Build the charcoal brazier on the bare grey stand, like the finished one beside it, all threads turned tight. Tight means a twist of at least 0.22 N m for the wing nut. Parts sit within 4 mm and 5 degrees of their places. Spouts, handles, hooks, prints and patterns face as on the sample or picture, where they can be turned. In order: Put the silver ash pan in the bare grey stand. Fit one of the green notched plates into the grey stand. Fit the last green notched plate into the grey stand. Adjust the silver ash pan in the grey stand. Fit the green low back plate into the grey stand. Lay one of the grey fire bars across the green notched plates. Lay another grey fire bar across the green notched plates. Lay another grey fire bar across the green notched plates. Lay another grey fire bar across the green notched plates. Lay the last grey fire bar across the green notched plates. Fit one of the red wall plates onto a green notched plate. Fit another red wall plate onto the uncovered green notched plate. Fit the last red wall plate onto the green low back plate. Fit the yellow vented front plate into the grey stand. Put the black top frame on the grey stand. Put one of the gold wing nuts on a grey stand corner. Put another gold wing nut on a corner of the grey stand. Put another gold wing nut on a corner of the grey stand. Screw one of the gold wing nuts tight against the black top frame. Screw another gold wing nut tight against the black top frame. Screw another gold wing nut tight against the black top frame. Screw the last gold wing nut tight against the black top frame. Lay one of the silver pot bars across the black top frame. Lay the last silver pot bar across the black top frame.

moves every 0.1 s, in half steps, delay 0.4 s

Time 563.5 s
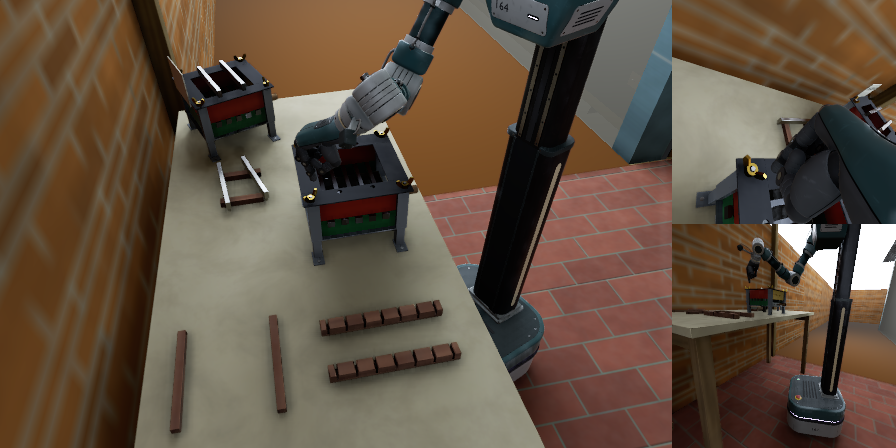C543 R483644433487599505407486534000t521544581i518545623m506544575r490540566l478539560e531632497

Rt500501507i499511503m500500504
Rt498494527i499528505m499504521
Rt496470542i502542504m499526543
Rt495447534i506550498m500551544l501500500
Rt496453516m501552527
Rt498472500i504521495m501537507
Rt499490497i502509497m501518499
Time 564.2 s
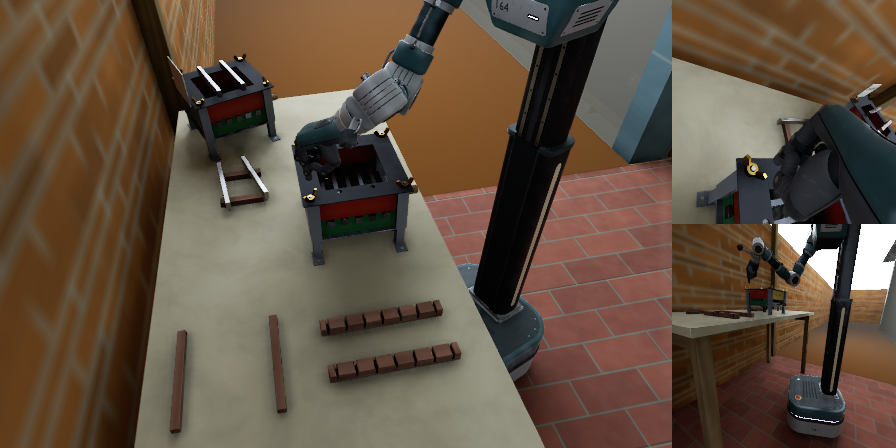C543 R483644433487599505407486534000t520542598i517561628m505545589r490540566l478539560e531632497

Rm501508499
Rm500503500
R500496504t500509501i501499499m500495500
R487486515500496502500t500515502i501494500m500488501
R470484530500490500500t500517501i501492499m500488500
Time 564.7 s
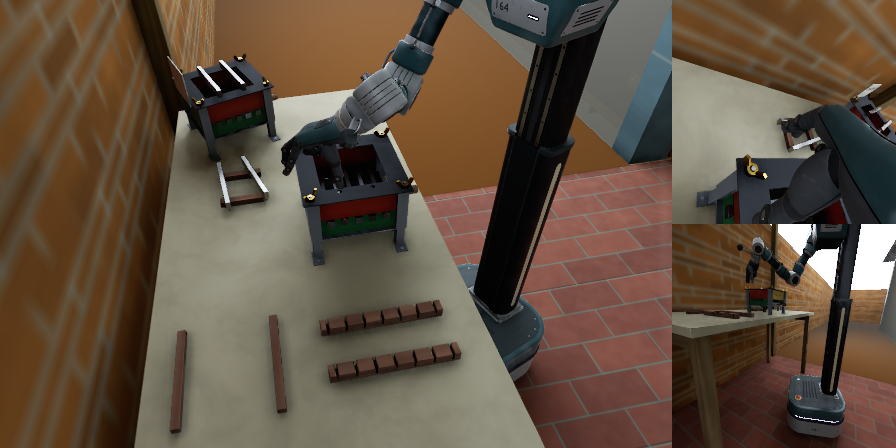C543 R483644433487599505407486534096t515490623i523601626m506605625r490540566l479539560e531632497

R448496548500484500500t500514501m500488500
R435512561500480500500t500513500i500493499m500488500
R430522567500478500500t500513500i500489500m500488500
R431528565500478500500t500512500i500488500m500488500
R431536561500480500500t500510500i500488500m500488500e483488583
